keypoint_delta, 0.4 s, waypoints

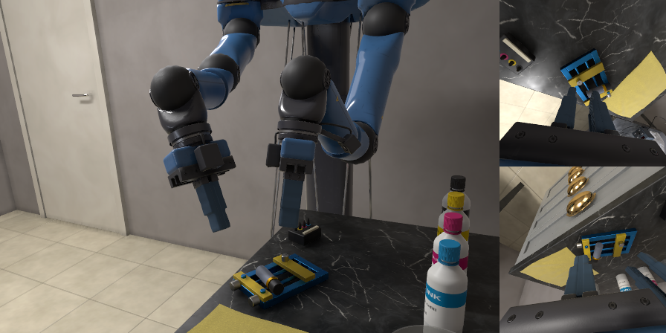R -61 250 569, 28 89 -37, 80 0 60, 0. L 47 260 593, -18 94 -29, -4 -30 -95, 23. Camera 348, -2 28 96, 100 6 0

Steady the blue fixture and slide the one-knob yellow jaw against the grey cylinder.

R503552507533455450541455455 L477522470544521539546505543
